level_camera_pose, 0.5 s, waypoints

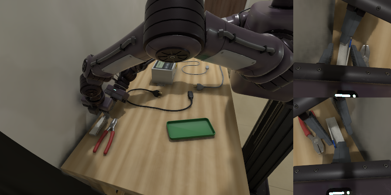R -211 485 521, -49 58 -65, -80 -1 59, 0. L -222 470 494, -11 95 31, 94 20 -27, 40. Base. Camera 1312, -4 62 79, 100 6 0
R447621380451558435420499559000 L444618374489595531594520473040 B500500500

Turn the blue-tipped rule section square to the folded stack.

R448625381453561436419500559000 L447621370500596528595509470013
